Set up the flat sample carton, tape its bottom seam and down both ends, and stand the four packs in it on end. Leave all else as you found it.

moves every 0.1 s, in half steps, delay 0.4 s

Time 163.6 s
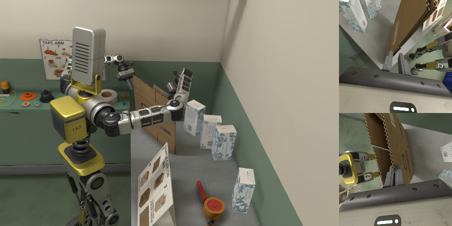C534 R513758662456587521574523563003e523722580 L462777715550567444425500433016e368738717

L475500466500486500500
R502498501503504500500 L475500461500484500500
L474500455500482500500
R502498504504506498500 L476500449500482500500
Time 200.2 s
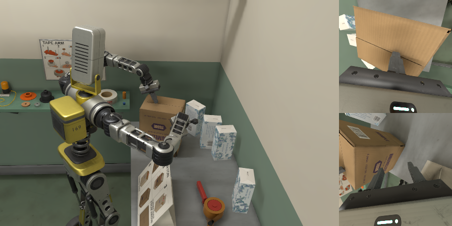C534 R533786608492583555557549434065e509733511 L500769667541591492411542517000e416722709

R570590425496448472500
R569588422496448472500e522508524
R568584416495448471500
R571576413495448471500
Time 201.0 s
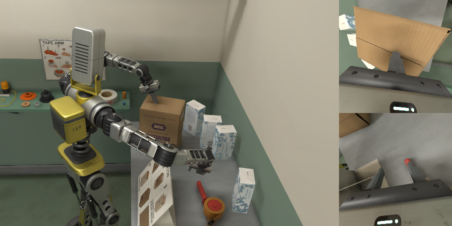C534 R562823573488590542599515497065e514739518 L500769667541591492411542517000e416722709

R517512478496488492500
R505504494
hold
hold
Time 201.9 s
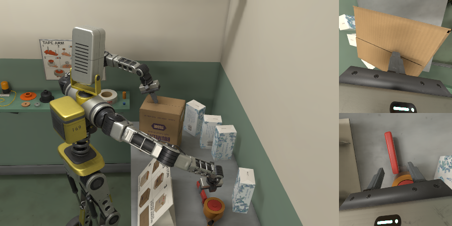C534 R572833557492594533597500524065e516744524 L500769667541591492411542517000e416722709

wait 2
R500512503
R498526506
R497540508
R496550509
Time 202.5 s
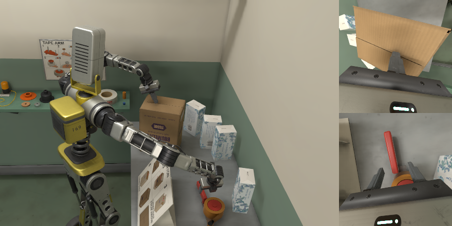C534 R573833557492594533597500524065e517745524 L500769667541591492411542517000e416722709

R493554510
R493552510
R497542508500502500500e503522525
R498530506
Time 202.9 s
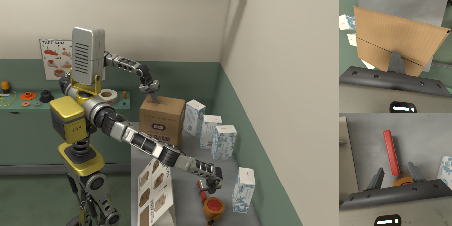C534 R572839558492594533597500524065e517749527 L500769667541591492411542517000e416722709

R500516503
hold
hold
R500502500500500500460
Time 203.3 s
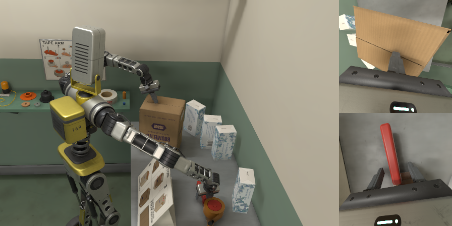C534 R571849560492594533597500523065e518754532 L500769667541591492411542517000e416722709

R500502500500500500460
R502502501500500500460
R502500501500500500475
hold
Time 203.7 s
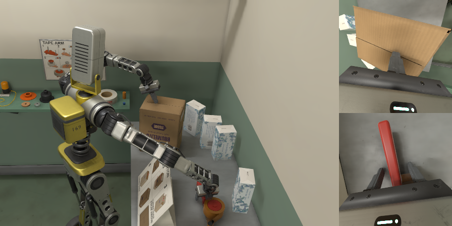C534 R570850560492594533597500523064e518755533 L500769667541591492411542517000e416722709

hold
hold
hold
R504480501
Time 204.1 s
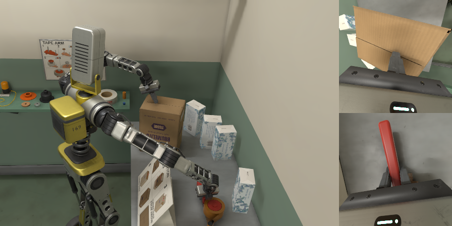C534 R570850560492594533597500523022e518755532 L500769667541591492411542517000e416722709

R506458499
R504442501491508496500
R500436510483518492500
R502434534488530483500
R503438555495538476500
R501438568502540474500
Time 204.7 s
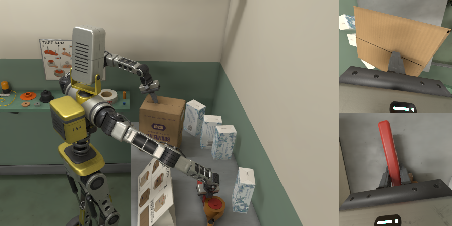C534 R571844560493594533597500523022e518748528 L500769667541591492411542517000e416722709

R500432580513542477500
R498424592524542478500
R503418598532544481500
R513414598539546485500
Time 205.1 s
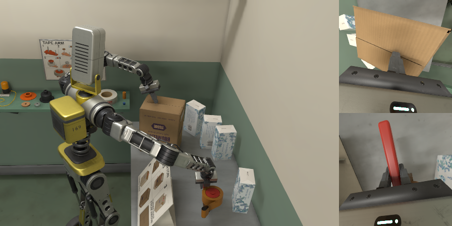C534 R571831568513596526599487499022e514738518 L500769667541591492411542517000e416722709

R525414597548548486500
R539414595560544493500
R551414594571536499500
R557412591578522504500
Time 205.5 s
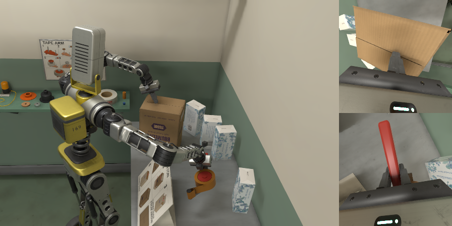C534 R571814588537585537590476464022e512736515 L500769667541591492411542517000e416722709

R555406587584506506500
R547394583587494508500
R536382585592482512500e523516545
R533384593592480517500e529528567
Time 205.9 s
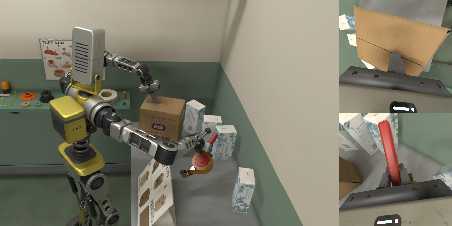C534 R579795609554560559574500433022e515737520 L500769667541591492411542517000e416722709

R530412606585482530500e535540599
R535444609574494538500e530544616
R532492600552502544500
R526522578531506541500
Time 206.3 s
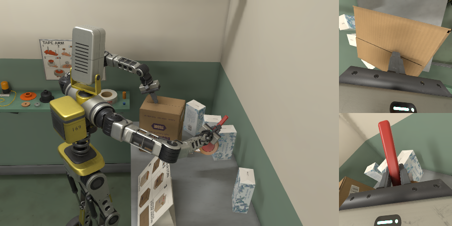C534 R588771628545513589576546455022e520742530 L500769667541591492411542517000e416722709

R517528550516506532500
R509522527507506520500
hold
hold
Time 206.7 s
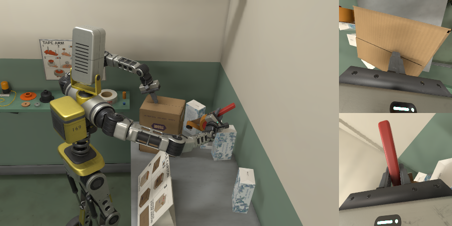C534 R594763650542482589559580488022e524751553 L500769667541591492411542517000e416722709

hold
R503500500500500503500
hold
hold
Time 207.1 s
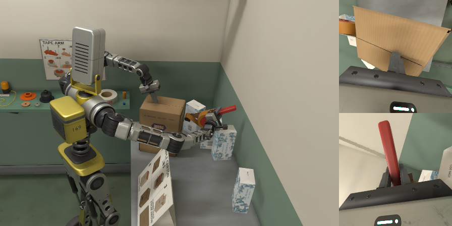C534 R595767656546483587550586491022e524753557 L500769667541591492411542517000e416722709

R492500501
R482500504
R474498505
R474492505
R479492504
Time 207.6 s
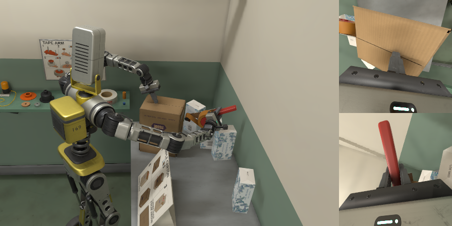C534 R595767655547483587549587491022e524753556 L500769667541591492411542517000e416722709

R481492508
R483488510
R484478511
R488466509
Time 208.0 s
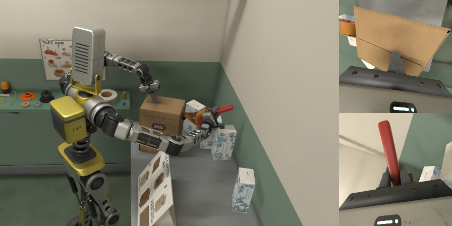C534 R590766655548483586550586490022e523755552 L500769667541591492411542517000e416722709

R488458509
R488458509
R490464510
R491472508
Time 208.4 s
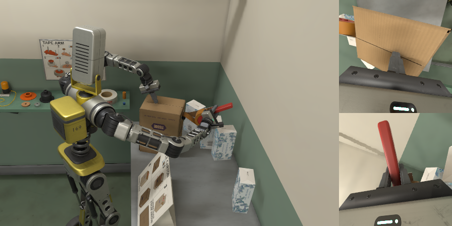C534 R589762655547482586552585489022e523754550 L500769667541591493410541517000e416722709

R494476508502496507500
R497470508499496494500
R498456506497498480500
R491440506496500472500
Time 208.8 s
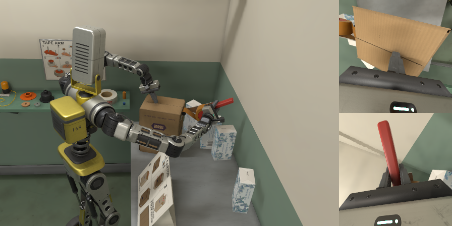C534 R589754655547483586552585489022e523752549 L500769668541591493410541517000e416722709

R478430506494500468500
R467426507493500467500e501482486
R460426507494500465500e501482486
R452434511495500466500e498496489
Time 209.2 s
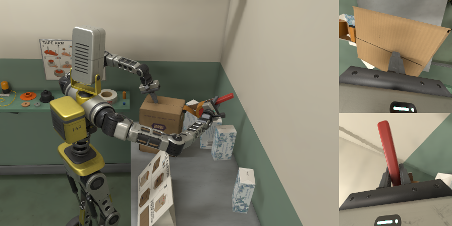C534 R588746656544479587561579488022e524748549 L500769667541591493411542517000e416722709

R442440514495500466500e496512492
R435450516493498467500e493522492
R431458515493498467500e493530500
R430472517494500465500e490546507
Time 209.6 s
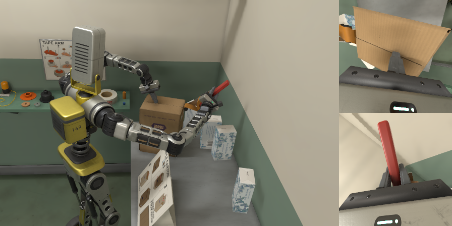C534 R580730658538473588579559484022e524746546 L500769667541591493411542517000e416722709

R434482515495500466500e487552510
R454496511498500476500e491534508
R475504506498500486500e494516501
R478502506498500489500e495518504
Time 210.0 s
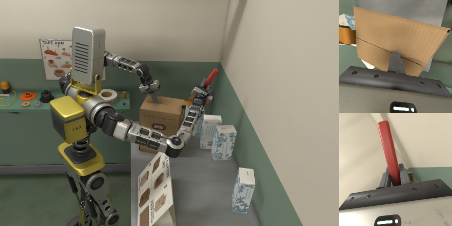C534 R566720661530469590591537482022e522753546 L500769667541591493411542517000e416722709

R468502509495500486500e490534513
R452500514495500484500e478560526
R440500517495500481500e469572537
R431502518496500479500
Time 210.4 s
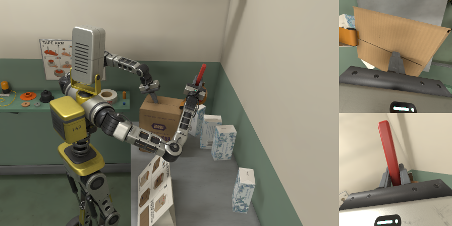C534 R557719662525466591596521482022e521759547 L500769667541591493411542517000e416722709

R424502520497500480500
R421506521496500485500
R428508518495500486500
R458510513
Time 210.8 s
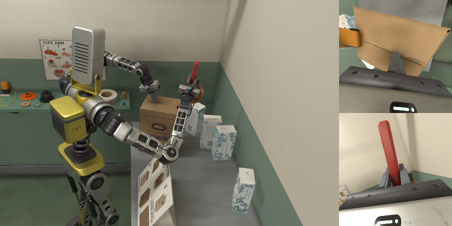C534 R546717664521466592598509482022e515772554 L500769667541591493411542517000e416722709

R487510508
hold
hold
L502504501
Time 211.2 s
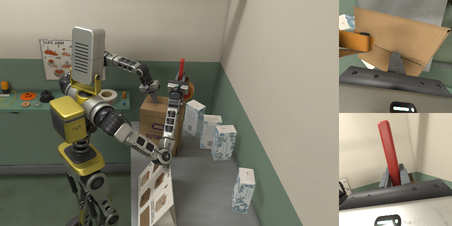C534 R530716667517466592598497481022e509781562 L500769667541591492411542517000e416722709

L502492501
L502478501
L502466504494496501540
L501466516464480505500
L501468531430462507500e457536527
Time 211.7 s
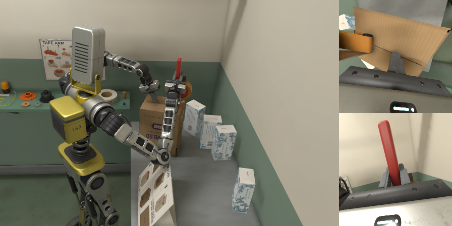C534 R529716667517466592598498481022e509781562 L500768667540591492410541517000e416721708

L500484553408452508500e442562534
L499498564400448509500e437580530
L486514558403448509500e428584526
L473524545414454508500e423576519
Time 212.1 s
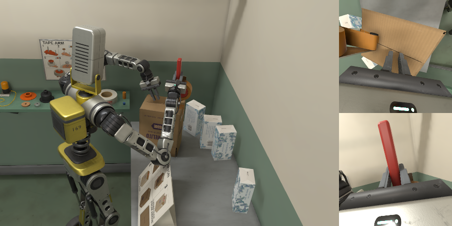C534 R529716667517465592598498481022e509781562 L500762669540589480409541500040e412724711

L477526527441468505500e440556510
L489524512470484503500
L497524500
L498524499497500500500
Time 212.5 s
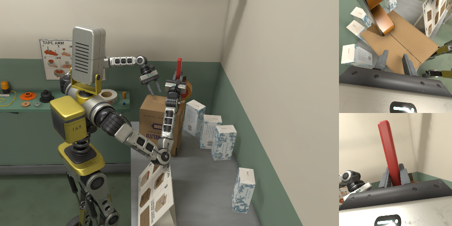C534 R529716667517466592598498481022e509781562 L498762681551562441418514444040e396740716

L500522500
L500526500
R502510504498500499500
hold
